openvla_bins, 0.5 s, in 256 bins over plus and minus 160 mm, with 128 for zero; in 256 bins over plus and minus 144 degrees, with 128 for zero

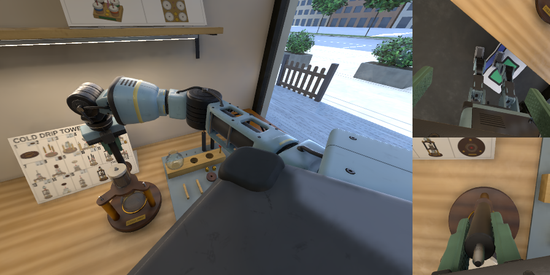R -338 43 545, -11 69 71, 79 -38 48, 24. L -323 146 84, 0 79 62, 64 -47 60, 110. Base. Head -50 38. Camera 635, 0 -79 -62

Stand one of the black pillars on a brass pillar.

128 132 131 128 128 128 34 128 128 128 128 128 128 255 128 128 128 128 128
